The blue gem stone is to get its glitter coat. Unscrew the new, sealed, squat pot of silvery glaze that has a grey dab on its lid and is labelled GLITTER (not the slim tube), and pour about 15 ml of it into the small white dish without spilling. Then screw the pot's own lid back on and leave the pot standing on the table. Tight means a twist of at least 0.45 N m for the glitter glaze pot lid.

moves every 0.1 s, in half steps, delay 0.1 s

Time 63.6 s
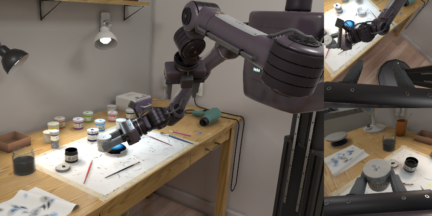C517 R457619511414541469465499594046e542563600 L517571493499584555599493512066e560522395

R578496415500474500500 L473576485466512501500e461454561
R579498416498474501500 L467570475464512502500e464460562
R578496419498474501500 L462562464465512503500e470454565
R580496418500474500500 L457556456466512505500e474460565
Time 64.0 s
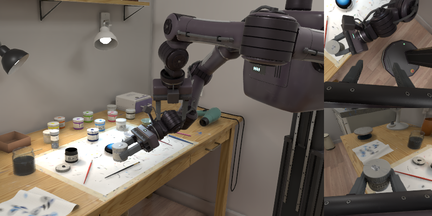C517 R474619492422540452447500585046e544568597 L509587488503595531600495504066e552511408

R579496421500474500500 L455546449466512505500e477472566
R573496427500476500500 L457532448469512506500e482470563
R563498437500478500500 L462520453473512506500e488468557
R552496450500482500500 L469510460480510505500
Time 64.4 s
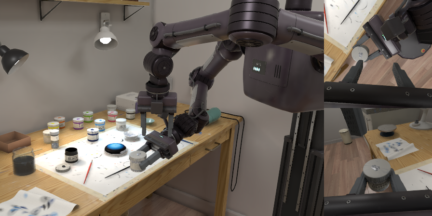C517 R489619476432541439433500574046e545573593 L499595477502600508600499495066e549504421

R538496465500488500500 L477504472486506503500
R524498477500494500500 L487500482490504503500
L498500492
R503498498500498500500
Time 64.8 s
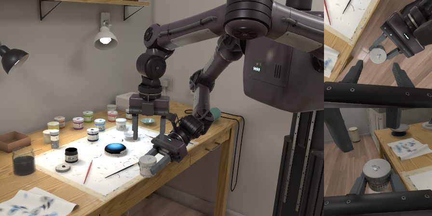C517 R494618471436541435429500570046e546575591 L495596473500600500600500492066e548503425

R503498501
hold
hold
hold
L506498499
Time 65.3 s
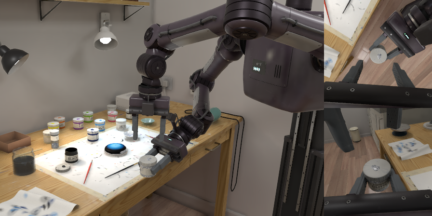C517 R494618471436541435428500570046e546575591 L496596473500600500600500492066e548503425

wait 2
L503498498
hold
L503500498500500500494
R502496499497500504500 L502512499
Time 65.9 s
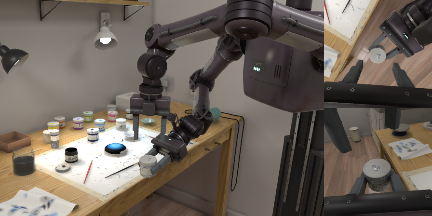C517 R494618471436541435428500570046e546575591 L496596473500600500600500492066e548503425

R502494499494500506500 L502530499
R502494499492500507500 L502548499
R501492497493500508500 L502558499
L502552499
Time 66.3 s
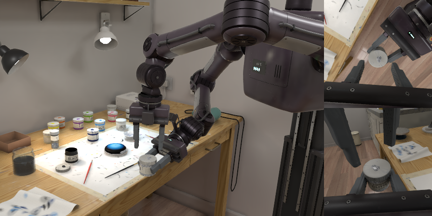C517 R494617471434534433428500570046e547575591 L496606473500600500600500492060e547508426

L502538499
L503518498
hold
hold
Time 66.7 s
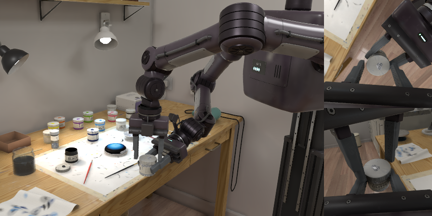C517 R494617471434534433428499570046e547576591 L496611473500600500600500492060e546511427

L502500499501500502460
L502500499501500502460
L502500499500500500460
hold
hold
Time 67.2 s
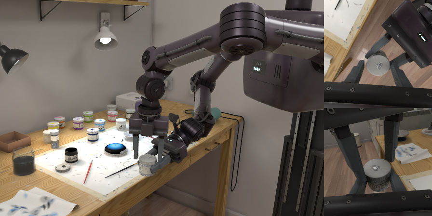C517 R494617471434534433428499570046e547575591 L496611473501600500600499492056e546512427

L502500499499500503460
L502500499499500503490
L502498499501500502490
L502498499501500502490
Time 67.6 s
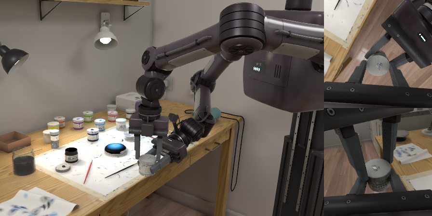C517 R494617471434533433428499570046e547576591 L496611473500600500600500492051e546512426

hold
L502500499
hold
hold
R504498500499500498516
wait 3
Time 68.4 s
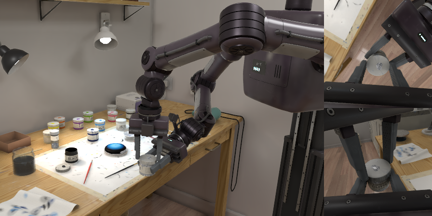C517 R494617471434534433428499570047e547575591 L496611473501600500600500492051e546512426

hold
L504498500500500500500
R502502499502500499500
R502504499505500497500
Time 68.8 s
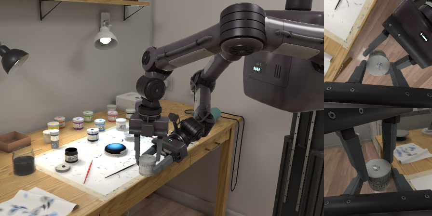C517 R494617471434534433428500570062e547575591 L496611473500600500600500492051e546512426

R502506499506500494500
R503508498508500493500
R503506498506500494500
hold
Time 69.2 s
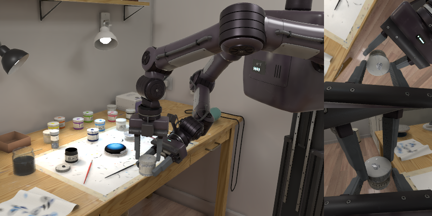C517 R494619471436540435428500570062e546575591 L496611473500600500600500492051e546512426

R503498501
hold
R502498499500500500460
R502498499500500500460
R502498499500500500460
hold
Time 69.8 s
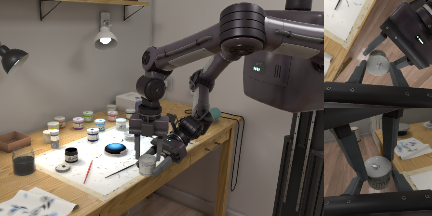C517 R494619471436541435428500570059e546575591 L496611473500600500600500492051e546512426

R503498498500500500460
R503498498500500500490
R503498498500500500490
R504498500501500502490
hold
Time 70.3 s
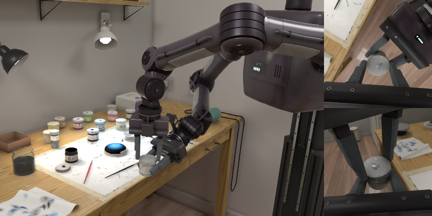C517 R494619471436541435429500570046e546575591 L496611473500600500600500492051e546512426

R503498498
hold
hold
R503498498500500500500
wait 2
L502498499500500500510
L502498499500500500508
hold
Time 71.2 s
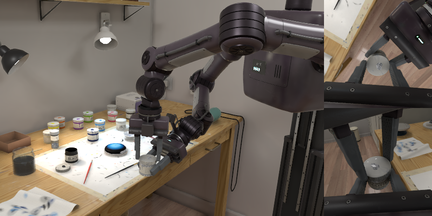C517 R494619471436541435429500570046e546575591 L496611473500600500600500492051e546512427

hold
hold
hold
L503500498
L503502498
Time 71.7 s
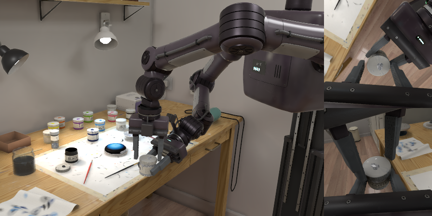C517 R494619471436541435429500570046e546575591 L496611473500600500600500492059e546512427

L505504497501500502460
L504502500501500502460
L503500498500500500490
L503500498500500500490
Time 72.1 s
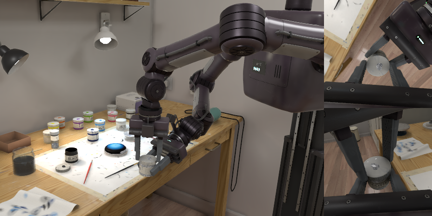C517 R494619471436541435429500570046e546575591 L496611473500600500600500492051e546512426

L502500499500500500490
hold
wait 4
L503498498501492502500
L503498498501482502500
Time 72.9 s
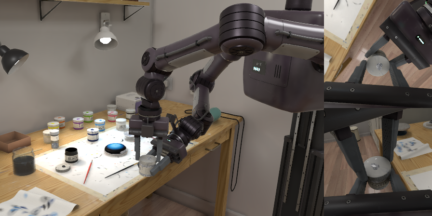C517 R494619471436541435429500570046e546575591 L496611473500600500600500493051e546512426

R503498501 L503498501500464500500
L503500501500446500500
L502500499501428502500
L502498499499412503500
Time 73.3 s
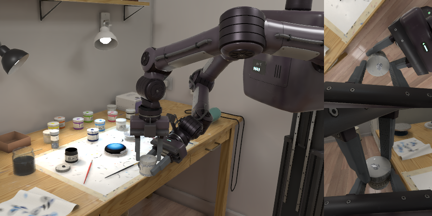C517 R494619471437541434428500569046e546575591 L496611473500600500597500523051e546515424

L503500498498404501500e498514501
L503500498500400500500e499504503
L503498498498398501500e498502505
L502498499497400499500e498500508
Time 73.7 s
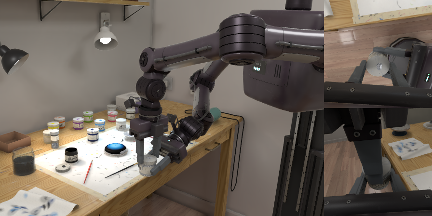C517 R494619471436540434429500570046e546575591 L496611473500600501557499582051e546517423

L503500498497400499500e498500508
L503500498497398499500e498496513
L503498498497398499500
L503498498497400499500e498502508
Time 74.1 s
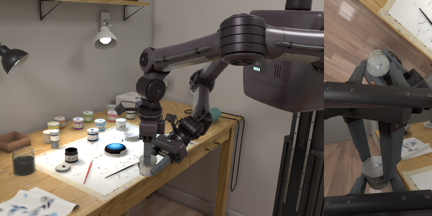C517 R494619471436540434429502570046e546575591 L496611473499600502484498599051e546517423

L503498498496400497500e496494514
L504500500496400497500e495502516
L504500500496398497500e495502516
L504500500498398497500e496500514
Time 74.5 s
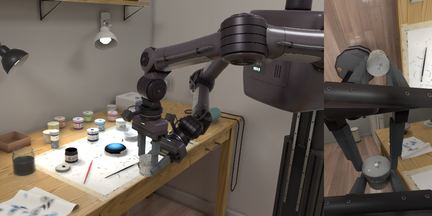C517 R494619471437541434429502570046e546575591 L496611473498600502420497560051e546517422

L503498498497400495500e495502516
L506498499499400494500e496498521
L504498500500400496500e496500514
L504498500500400496500e496504514
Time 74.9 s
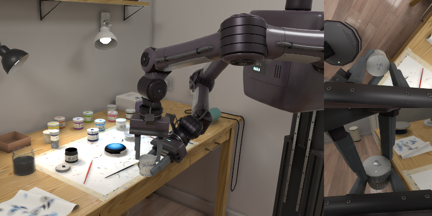C517 R494619471437542435429502570046e546575591 L496611473498600501401498488051e546516423

L504498500500398496500e496504514
L504500500500398496500e497502511
L503498501503400496500e498500508
L503498501503400498500e498506505
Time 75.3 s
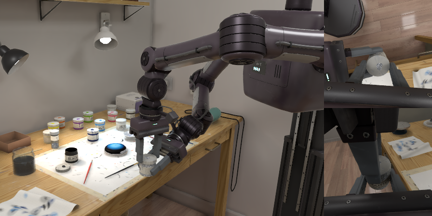C517 R494619471437542435429500570046e546575591 L496611473499600499437499422051e546516424

L504496500502410499500e499502503
L504496500502424499500e500498500
L503494501502444499500
L503492501502462499500
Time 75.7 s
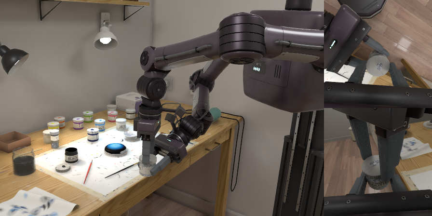C517 R494619471436541435429500570046e546575591 L496610473499600499495499400051e546516424

L503494501502480499500
hold
L503498498
hold
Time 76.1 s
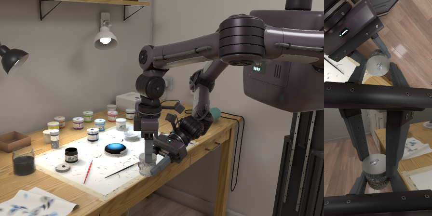C517 R494619471436541435429500570046e546575591 L496610473500600500508500400051e546517424

hold
hold
hold
R501498497
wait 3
L503484501
